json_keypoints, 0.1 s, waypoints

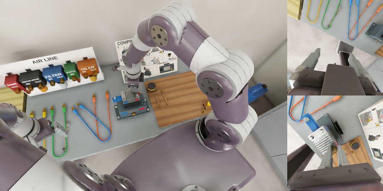R 447 -90 213, 0 -1 -100, 81 -58 0, 20. L 352 317 321, 0 0 -100, 0 -100 0, 94. Base. Camera 63 97 906, 41 -25 -88, -52 -85 0
{"right": {"points": [447.5, -88.9, 333.2, 430.8, -78.1, 213.1, 463.4, -101.6, 213.2]}, "left": {"points": [352.0, 316.8, 441.3, 351.8, 259.6, 321.3, 351.8, 373.6, 321.2]}, "base": [0.0, 0.0, 0.000]}

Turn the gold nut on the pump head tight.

{"right": {"points": [447.7, -88.4, 333.2, 427.9, -82.8, 213.2, 465.4, -97.4, 213.1]}, "left": {"points": [352.3, 316.9, 441.0, 352.2, 259.8, 321.0, 352.2, 373.8, 320.9]}, "base": [-0.2, 0.0, 0.001]}
